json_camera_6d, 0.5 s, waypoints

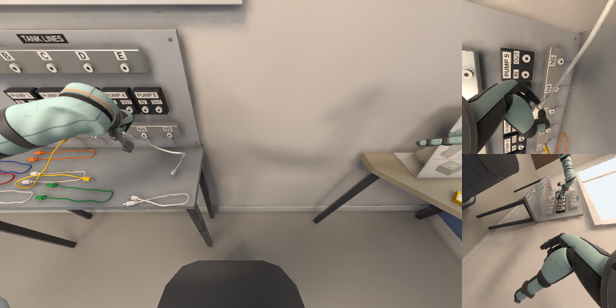R 443 -14 309, 12 24 96, -97 -20 17, 60, tips 13 -11 103, 13 89 104, 5 36 63. L -326 -61 459, -56 46 69, -17 75 -64, 3, tips 14 -27 90, 15 -48 92, 5 -38 52. Base. Head 0 43. Camera 1380, 0 -65 -76
{"right": {"position": [0.443, -0.014, 0.309], "rotation": [-0.230, 0.952, -0.204, -0.966, -0.197, 0.169], "gripper": 0.060, "thumb": [0.013, -0.011, 0.103], "index": [0.013, 0.089, 0.104], "middle": [0.005, 0.036, 0.063]}, "left": {"position": [-0.326, -0.061, 0.459], "rotation": [0.807, 0.482, 0.341, -0.174, 0.747, -0.642], "gripper": 0.003, "thumb": [0.014, -0.027, 0.090], "index": [0.015, -0.048, 0.092], "middle": [0.005, -0.038, 0.052]}, "base": [0.000, 0.000, 0.000], "head": [0.000, 0.749]}

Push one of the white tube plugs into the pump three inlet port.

{"right": {"position": [0.443, -0.013, 0.309], "rotation": [-0.229, 0.952, -0.204, -0.966, -0.196, 0.170], "gripper": 0.061, "thumb": [0.013, -0.010, 0.103], "index": [0.014, 0.089, 0.104], "middle": [0.005, 0.036, 0.063]}, "left": {"position": [-0.326, -0.060, 0.460], "rotation": [0.807, 0.482, 0.341, -0.174, 0.746, -0.642], "gripper": 0.000, "thumb": [0.015, -0.034, 0.088], "index": [0.016, -0.042, 0.089], "middle": [0.005, -0.038, 0.052]}, "base": [0.000, 0.000, 0.000], "head": [0.000, 0.749]}
